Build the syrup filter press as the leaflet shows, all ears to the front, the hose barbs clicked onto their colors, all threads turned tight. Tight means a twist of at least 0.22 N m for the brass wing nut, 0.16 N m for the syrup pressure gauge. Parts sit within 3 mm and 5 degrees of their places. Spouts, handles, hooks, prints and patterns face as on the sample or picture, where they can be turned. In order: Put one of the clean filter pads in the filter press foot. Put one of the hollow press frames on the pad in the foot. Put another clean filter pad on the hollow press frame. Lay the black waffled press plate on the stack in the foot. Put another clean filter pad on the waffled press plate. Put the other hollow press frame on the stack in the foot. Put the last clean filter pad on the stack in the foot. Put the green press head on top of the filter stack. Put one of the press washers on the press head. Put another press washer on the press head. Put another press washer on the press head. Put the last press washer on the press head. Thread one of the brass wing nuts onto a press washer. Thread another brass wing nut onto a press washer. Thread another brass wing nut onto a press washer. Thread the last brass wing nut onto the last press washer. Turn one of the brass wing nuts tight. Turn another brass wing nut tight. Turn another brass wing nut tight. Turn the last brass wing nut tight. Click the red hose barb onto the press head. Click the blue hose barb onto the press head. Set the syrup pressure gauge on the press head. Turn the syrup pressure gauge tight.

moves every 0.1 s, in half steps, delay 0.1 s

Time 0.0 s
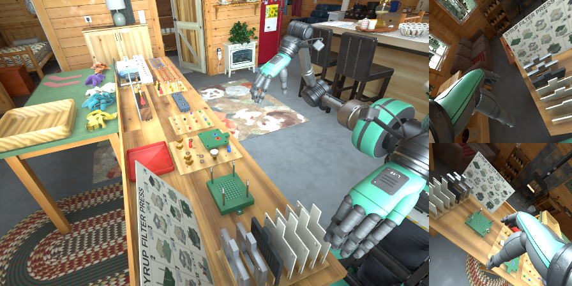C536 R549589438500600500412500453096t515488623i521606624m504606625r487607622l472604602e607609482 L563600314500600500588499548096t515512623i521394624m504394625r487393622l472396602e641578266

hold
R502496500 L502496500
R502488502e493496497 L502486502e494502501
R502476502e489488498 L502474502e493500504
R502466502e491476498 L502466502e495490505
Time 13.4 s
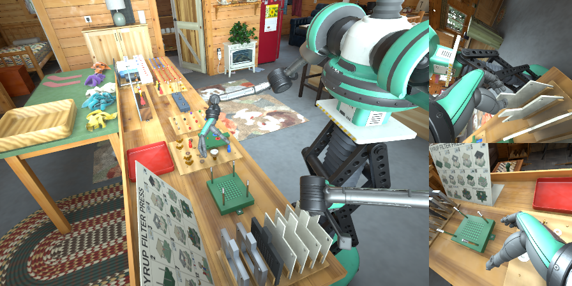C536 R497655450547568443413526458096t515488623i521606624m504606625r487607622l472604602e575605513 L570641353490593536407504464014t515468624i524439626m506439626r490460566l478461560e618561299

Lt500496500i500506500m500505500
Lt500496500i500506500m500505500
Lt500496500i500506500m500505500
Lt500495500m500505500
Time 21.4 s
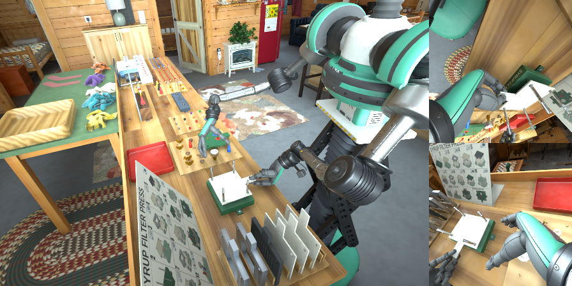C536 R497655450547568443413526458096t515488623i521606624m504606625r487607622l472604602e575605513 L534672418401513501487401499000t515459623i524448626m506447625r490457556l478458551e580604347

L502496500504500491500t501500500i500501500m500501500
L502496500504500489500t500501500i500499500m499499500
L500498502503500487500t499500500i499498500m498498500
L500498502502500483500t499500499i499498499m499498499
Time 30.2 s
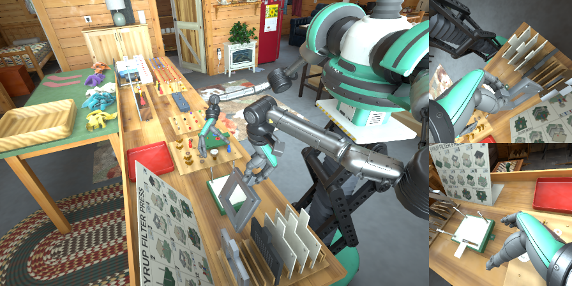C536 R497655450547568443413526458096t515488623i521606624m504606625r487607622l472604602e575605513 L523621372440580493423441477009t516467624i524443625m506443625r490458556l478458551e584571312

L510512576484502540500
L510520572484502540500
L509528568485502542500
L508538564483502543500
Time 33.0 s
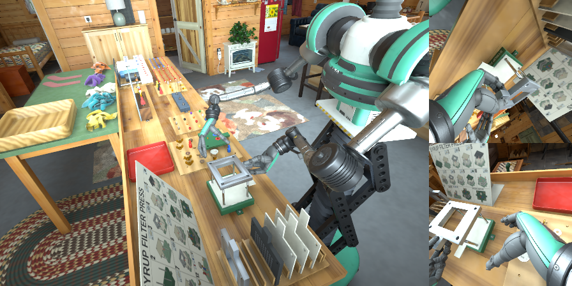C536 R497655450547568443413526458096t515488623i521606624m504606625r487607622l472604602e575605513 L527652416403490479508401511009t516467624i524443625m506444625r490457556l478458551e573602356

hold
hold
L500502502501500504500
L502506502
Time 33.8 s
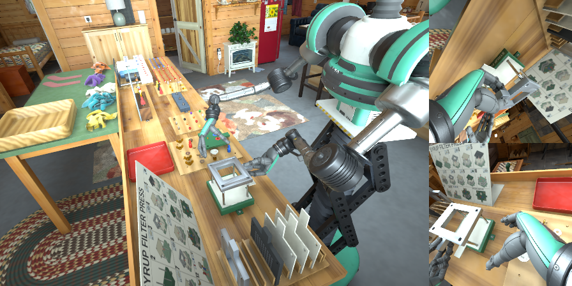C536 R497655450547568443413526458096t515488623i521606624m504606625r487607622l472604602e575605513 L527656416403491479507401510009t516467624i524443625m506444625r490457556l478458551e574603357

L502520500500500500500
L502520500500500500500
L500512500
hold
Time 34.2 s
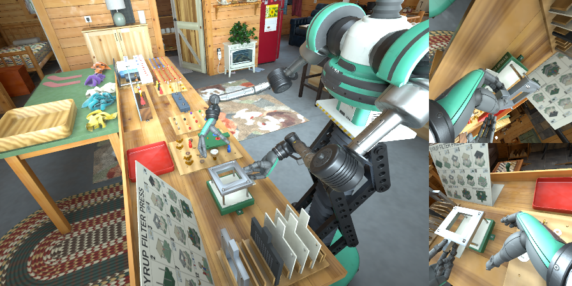C536 R497655450547568443413526458096t515488623i521606624m504606625r487607622l472604602e575605513 L527660416403492479506401509009t516467624i524443625m506444625r490457556l478458551e575604358

hold
hold
Lt504448465
hold
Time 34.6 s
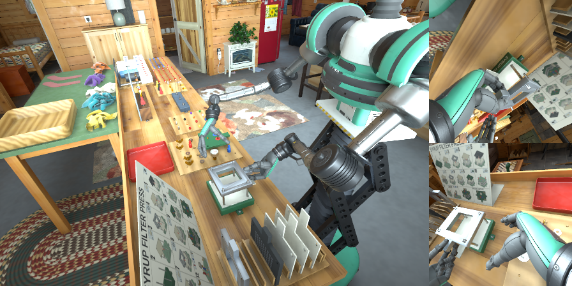C536 R497655450547568443413526458096t515488623i521606624m504606625r487607622l472604602e575605513 L527660416403492479506401509009t516467624i524443625m506444625r490457556l478458551e575604358

hold
L500500500504500491500t501470487i497515494m499514493
L500500500508500482500t501500500i500500501m500501500
L498500498508500480500t501501500i500499500m500499500
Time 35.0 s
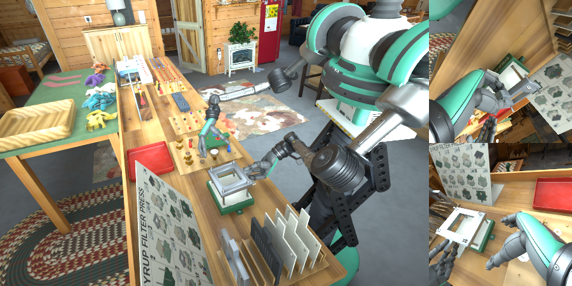C536 R497655450547568443413526458096t515488623i521606624m504606625r487607622l472604602e575605513 L527661416402500479498400506011t515469625i524442626m505443625r490457556l478458551e575603356

L496502499508500480500t500501500i500498500m501498500
L496502499509498477500t500501499i500498499
L496504499509498476500t500502499i500498499m500498499
L495504497509500476500t500506499i499493499m500492499r500502503l500501503
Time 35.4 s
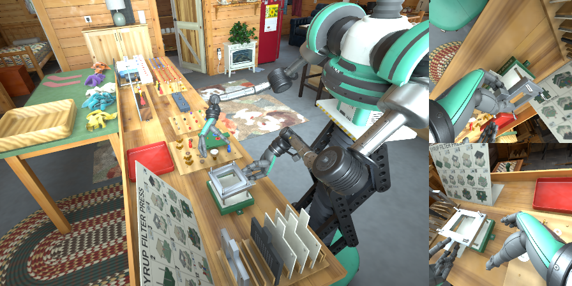C536 R497655450547568443413526458096t515488623i521606624m504606625r487607622l472604602e575605513 L526662416404518478482402499016t516471624i524439625m506440625r490457556l478458551e574602353

L498504498509500476500t500508500i499488500m500486500r500503504
L498504498509500476500i500491501m500490501r500502506l501502506
L498504500509500474500t499503501m500496501l500501503
L500506502509500467500l500500503
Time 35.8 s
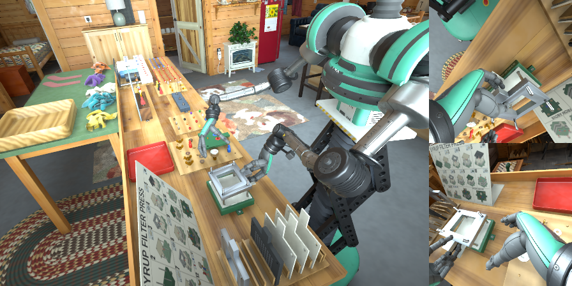C536 R497655450547568443413526458096t515488623i521606624m504606625r487607622l472604602e575605513 L526664416409537480463407493035t515478624i524429626m506428625r490460562l478460556e574600349

L502508502508498463500t500499500r500500502l500500502
L500508502508500461500t500499500i499503499r500500502
L507508505508500461500m500502499r500500502
L520508508507500466500i499502499r500500502l501500501
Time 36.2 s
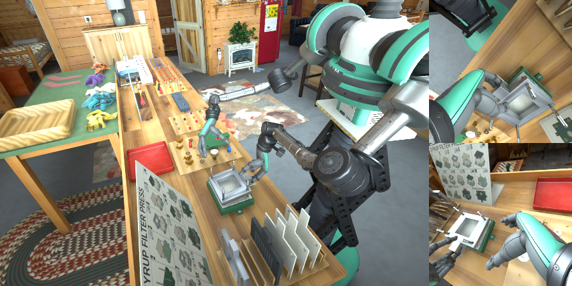C536 R497655450547568443413526458096t515488623i521606624m504606625r487607622l472604602e575605513 L527667417424562483439422487034t515478624i524428626m506429626r490460564l478460558e572599349

L534508513508500470500
L533510511507500466500
L526506507506500464500i500501500l500501501
L521468491506498472500i501500500e493486485
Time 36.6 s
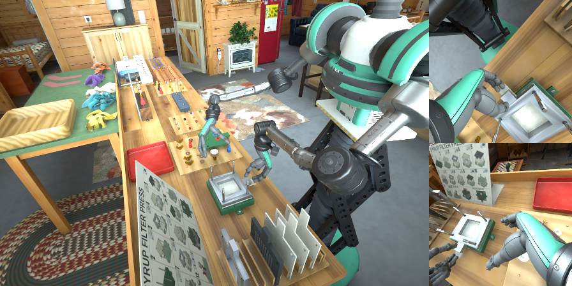C536 R497655450547568443413526458096t515488623i521606624m504606625r487607622l472604602e575605513 L534669419442580487421440483033t515478625i523430625m506429625r490460566l479461559e572599351

L519426473504496481500
L518406461503494485500i500499500
L518406453503494487500
L516416441505494485500
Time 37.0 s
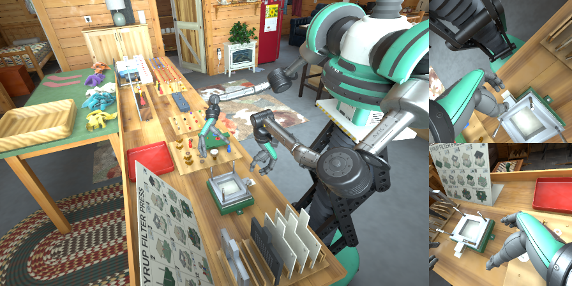C536 R497655450547568443413526458096t515488623i521606624m504606625r487607622l472604602e575605512 L539652412453587489415452479033t515478625i524429625m506429625r490460566l478461560e572594341

L511426428506494482500
L505440413508494482500
L501454403508496480500
L500462398508496480500
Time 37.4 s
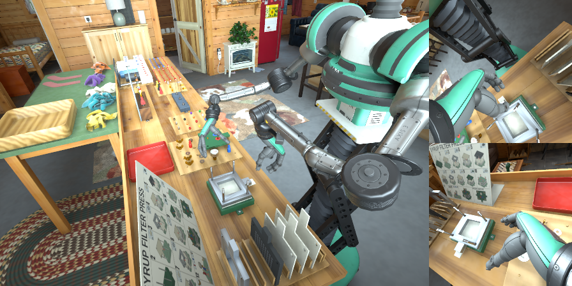C536 R497655450547568443413526458096t515488623i521606624m504606625r487607622l472604602e575605512 L541639395466594493410465473034t515478625i523429625m506429625r490460566l478461560e578587326

L498466396510494479500
L498468398510494479500
L498472398509496477500
L500478398509496477500
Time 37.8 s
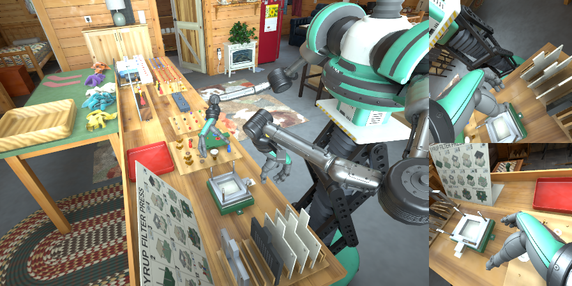C536 R497655450547568443413526458096t515488623i521606624m504606625r487607622l472604602e575605512 L541632373481598500407482468034t515478625i523429625m506429625r490460566l478461560e587579314

L500486396510496479500
L500496396508496482500
L501504402508496482500
L503508421505498487500
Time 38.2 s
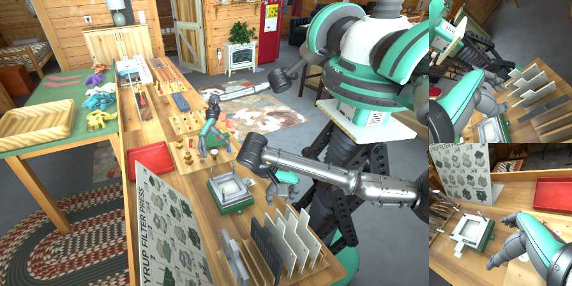C536 R497655450547568443413526458096t515488623i521606624m504606625r487607622l472604602e575605512 L542630351495600508407499464034t515478625i523429625m506429625r490460566l478461560e593575308

L502508442504500491500
L499504469501500494500
L500500492
hold
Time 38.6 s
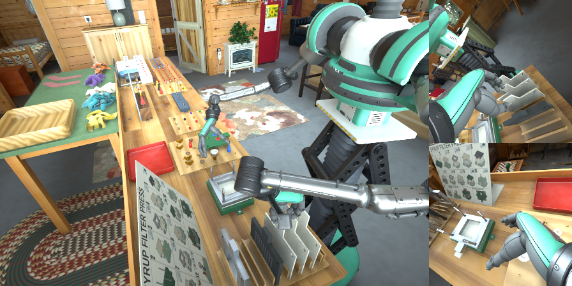C536 R497655450547568443413526458096t515488623i521606624m504606625r487607622l472604602e575605512 L542631343500600510407504464034t515478625i523429625m506429625r490460566l478461560e594574308

hold
hold
L500518502t500494500i500504500m500504500
L499538504
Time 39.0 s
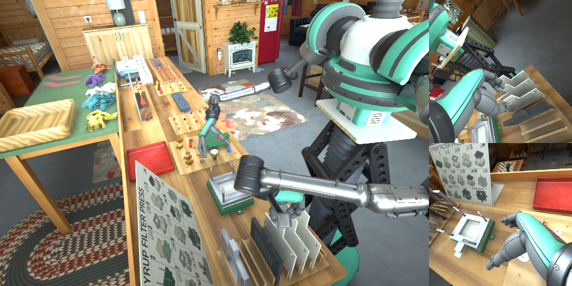C536 R497655450547568443413526458096t515488623i521606624m504606625r487607622l472604602e575604513 L542633343500600509407504464032t515476625i523430625m506430625r490460566l478461560e594574308

L499544504500500498500t500495500i500504500m500504500
L500540502t500496500i500504500m500504500e493508506
L500524500i500504500
Lt501487496i500505499m500503499r500500499l500500499
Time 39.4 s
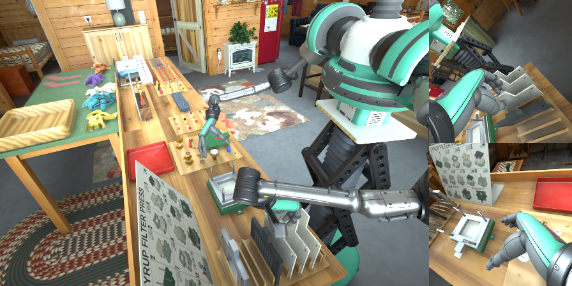C536 R497655450547568443413526458096t515488623i521606624m504606625r487607622l472604602e575605513 L542641343502600509407505464019t515470625i523435625m506438624r490460566l478461560e593577309

Lt503472489i498513496m500510496r500500497l501500497
Lt500502500i500500501m500498501r500500501l501500500
Lt499511504l500500501
Lt499514504i502494502m500493503r500500502
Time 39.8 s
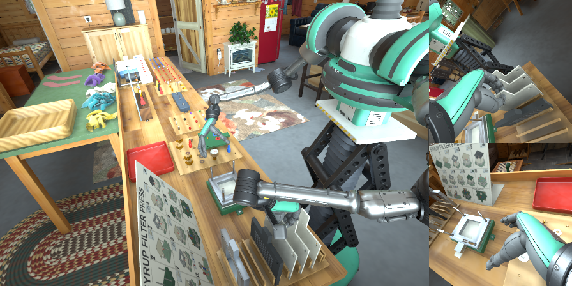C536 R497655450547568443413526458096t515488623i521606624m504606625r487607622l472604602e575605513 L542641343501600509407504464011t516465623i523439625m506439624r490460566l479461559e593577309

Lt499503501i501502500m500500501
Lt500494500i500506500m500503501
hold
Lt500494500i500506500m500505500
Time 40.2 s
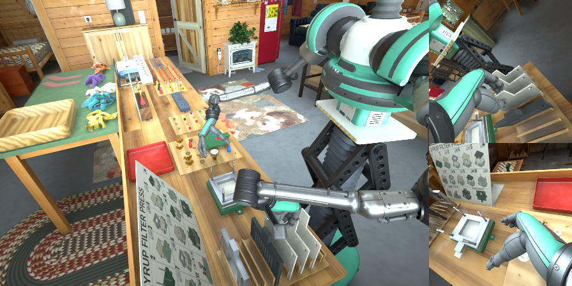C536 R497655450547568443413526458096t515488623i521606624m504606625r487607622l472604602e575605513 L542641344501600509407504464008t515465625i524442626m506441625r490460566l478461560e593577309

L500500500t500495500i500506500m500505500
Lt500495500i500506500m500505500
Lt500498500i500502499m500505500
Lt501489496i498507497m500504498r500500499
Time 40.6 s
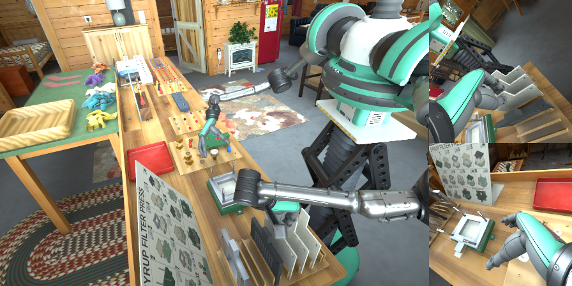C536 R497655450547568443413526458096t515488623i521606624m504606625r487607622l472604602e575605513 L542641344501600509407504464001t515462625i524446626m506446626r490460566l478461560e593577309

Lt504469484i496516492m499513492r500500497l501499498
Lt507454469i493524487m498520485
Lt508452465i492526485m498523484r500500497l501499497
L500496500r500500497
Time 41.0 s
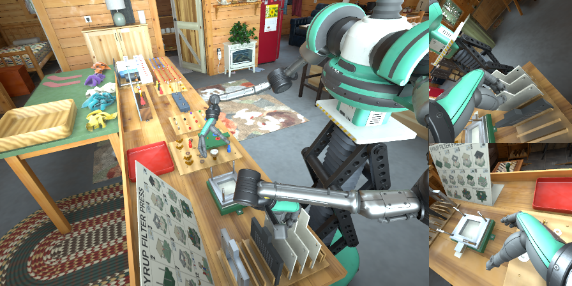C536 R497655450547568443413526458096t515488623i521606624m504606625r487607622l472604602e575605513 L542641344501600509407504464000t515459624i525447626m506447625r490460563l479460557e593577309

L500474500t508453466i491527485r500500497l500500498
L498452502r500500497l500500498
L496438509r500500497l500500498
L491436524498500502500e489470494
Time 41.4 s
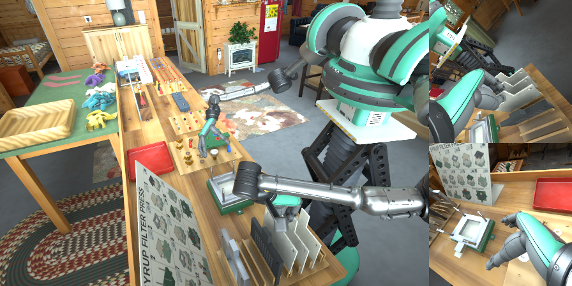C536 R497655450547568443413526458096t515488623i521606624m504606625r487607622l472604602e575605513 L542632344501600509407504464000t515459624i524447626m506447625r490460560l479460554e593574308

L488458556495502507500r500499497l500499498
L490482584493502514500
L500492600491504524500
L510490602487504534500i492527484r499499499l500499498
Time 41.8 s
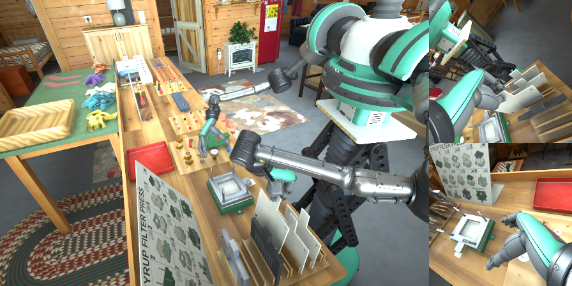C536 R497655450547568443413526458096t515488623i521606624m504606625r487607622l472604602e575605513 L540626360490599504406492466000t515459624i524447626m506447625r490459557l478459552e589573310

L517488603483504536500
L518488602484504538500
L514492601484504540500m498523484r500498499
L512496600484504540500e452518543
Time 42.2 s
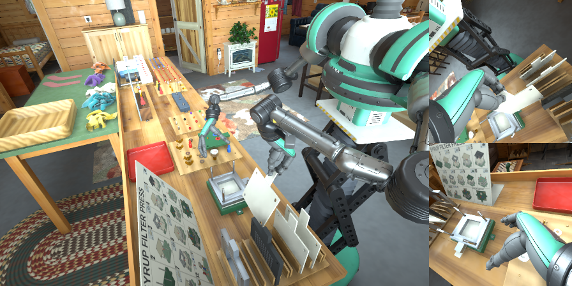C536 R497655450547568443413526458096t515488623i521606624m504606625r487607622l472604602e575605513 L542624382462592492412461472000t515459624i524447626m506447625r490458556l478458551e583577315

L507506597483504543500
L503514589482504547500
L499524578482502547500
L494532567482502547500
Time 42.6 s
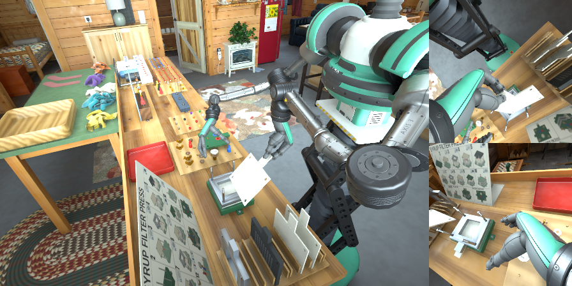C536 R497655450547568443413526458096t515488623i521606624m504606625r487607622l472604602e575605513 L541626401434573481430431482000t515459624i524447626m506447625r490457556l478458551e571582329

L488540558482502549500
L485546551482500549500
L483550545484500547500
L482552541483500545500
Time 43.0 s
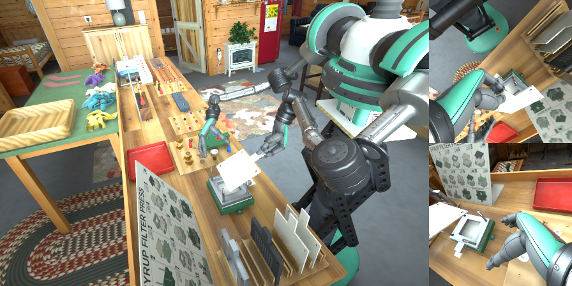C536 R497655450547568443413526458096t515488623i521606624m504606625r487607622l472604602e575605513 L537635413413542474459409493000t515459624i524447626m506447625r490457556l478458551e565588345

L484556530484500540500
L484560522485502536500
L487560513488502529500e513530538
L489550505492500520500e516528527
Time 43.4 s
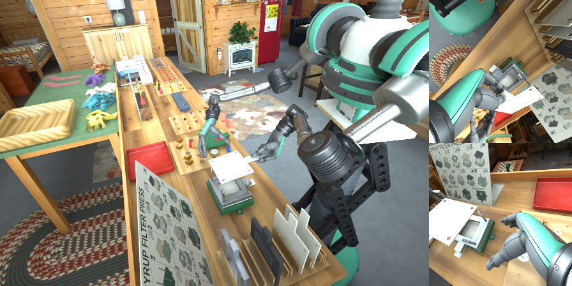C536 R497655451547568443413526458096t515488623i521606624m504606625r487607622l472604602e575605513 L534646419405513471486401502000t515459624i524447626m506447625r490457556l478458551e565594358

L494530499494500511500e511516514
L497512497
hold
hold
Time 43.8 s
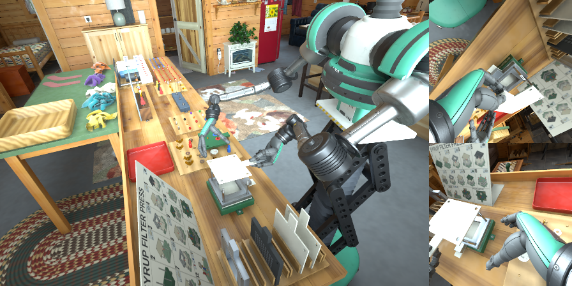C536 R497655450547568443413526458096t515488623i521606624m504606625r487607622l472604602e575604512 L533649419405507471491401505000t515459624i524447626m506447625r490457556l478458551e567596360

hold
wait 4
L500502500
hold
hold
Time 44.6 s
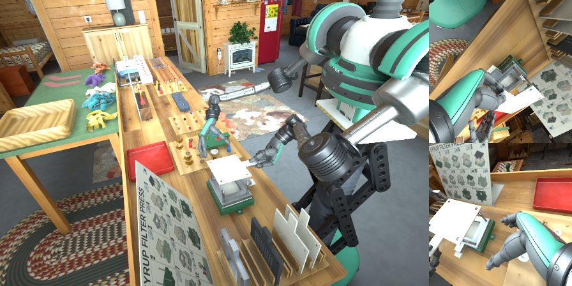C536 R497655450547568443413526458096t515488623i521606624m504606625r487607622l472604602e575604512 L533650419405508471490401505000t515459624i524447626m506447625r490457556l478458551e567596360

hold
L502506500504498499500
L502512500508496500500
L502514502508496500500
L502512502506496501500t510453467i492528484
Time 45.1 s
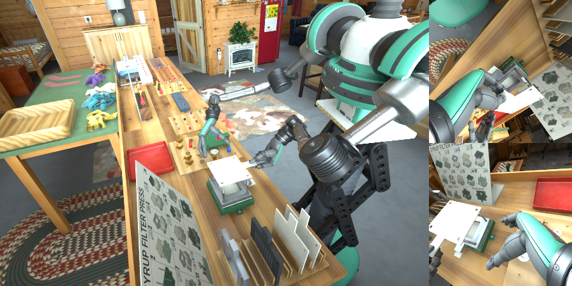C536 R497655450547568443413526458096t515488623i521606624m504606625r487607622l472604602e575604512 L533652419405509470490400501000t515459624i524447626m506447625r490457556l478458551e568597359

L500508502504498499500
hold
hold
hold
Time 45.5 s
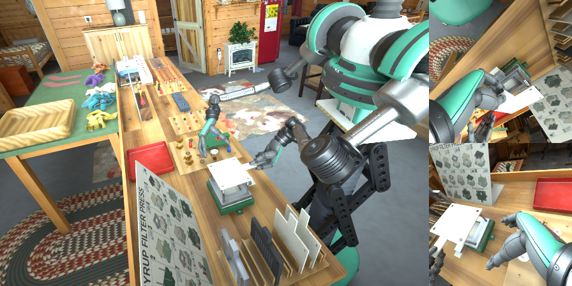C536 R497655450547568443413526458096t515488623i521606624m504606625r487607622l472604602e575604512 L533653419406510469490401498000t515459624i524448626m506447625r490457556l478458551e568598359

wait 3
L500504500502500502500
L500508500
L500510498
L500512500
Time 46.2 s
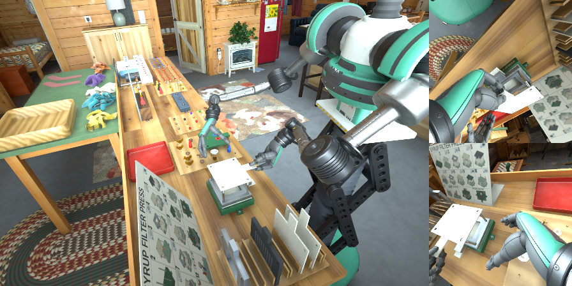C536 R497655450547568443413526458096t515488623i521606624m504606625r487607622l472604602e575604512 L533655419406510469490400497000t515459624i524448626m506447625r490457556l478458551e568598359

L502520500
L502526500
L500526500502500500500
L500524500
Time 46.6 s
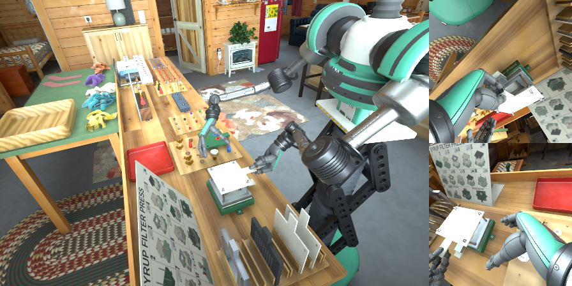C536 R497655450547568443413526458096t515488623i521606624m504606625r487607622l472604602e575604512 L533660419406510469490401497000t515459624i524448626m506447625r490457556l478458551e570600360

L502516500
L502506500500500498500
hold
L500498500
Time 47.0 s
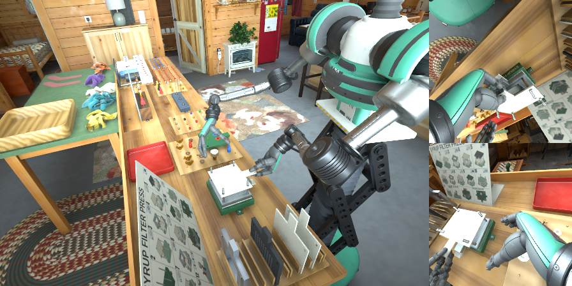C536 R497655450547568443413526458096t515488623i521606624m504606625r487607622l472604602e575604512 L533662419406511468490401497000t515459624i524448626m506447625r490457556l478458551e570600361

hold
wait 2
L500510500
L500520500
L500524502
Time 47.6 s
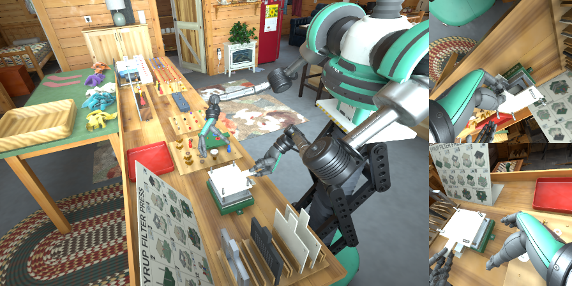C536 R497655450547568443413526458096t515488623i521606624m504606625r487607622l472604602e575604512 L533663419406511468489401497000t515459624i524448626m506447625r490457556l478458551e571601361

L498520502502498502500
L498512500
L500504500500500500500
hold
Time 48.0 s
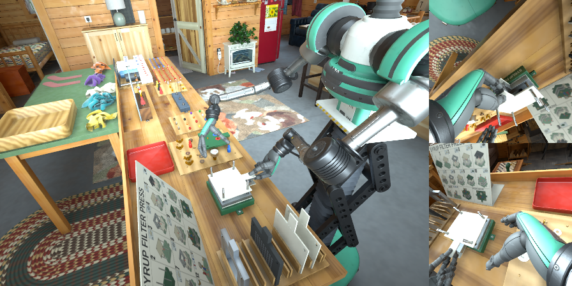C536 R497655450547568443413526458096t515488623i521606624m504606625r487607622l472604602e575604512 L533667419406511468490401496000t515459624i524448626m506447625r490457556l478458551e572602362

hold
L502498500503500495500t507462478i494522489m498518489
L502496500504500491500t502486495i498508497m499507497
L500496500504500489500t500501500i500499500m500499500
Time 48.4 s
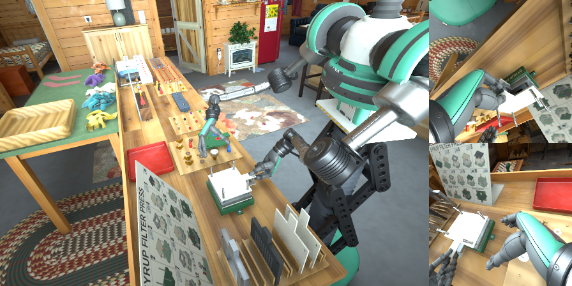C536 R497655450547568443413526458096t515488623i521606624m504606625r487607622l472604602e575604512 L533667419406513468488401495000t515459624i524447626m506447625r490457556l478458551e571601361

L500496500505500487500t500501500i500499500
L500494500507500484500t500501499i500498499m500498499
L500494500506500480500t500501499i500498499m500498499
L500494500506500472500t500505499i500494500m500495500r500501501l500501501
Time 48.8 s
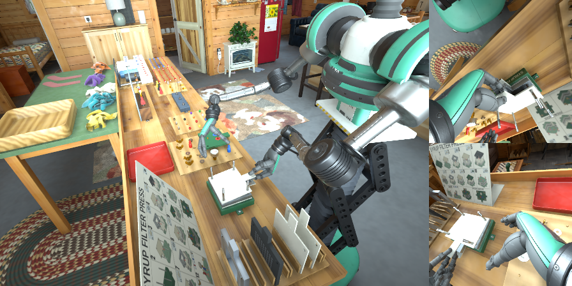C536 R497655450547568443413526458096t515488623i521606624m504606625r487607622l472604602e575604512 L533666419408525469477403491003t515463624i524445626m506444625r490457556l478458551e571600358

L500494498507500468500t500510500i500489500m500489501r500501502
L498494498509500465500t500514501i499486500m500485501r500502506l501502505
L500494500511500465500r500501504l501501504
L509494502511500467500m500495500r500501506l501502504
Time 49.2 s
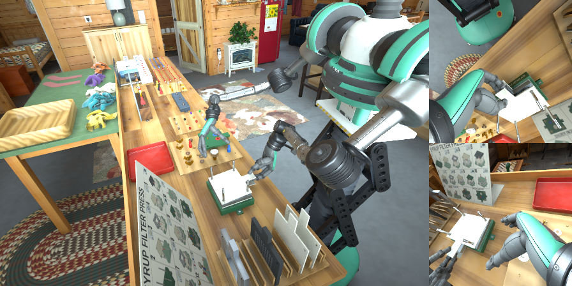C536 R497655450547568443413526458096t515488623i521606624m504606625r487607622l472604602e575604512 L534666419417548471454412485027t515474624i524432625m506431625r490459560l478460554e570597354

L516496507513500464500r500501505l501502503
L514504507514500462500l501501503
L509510502514500460500
L507498492510500463500r500500501
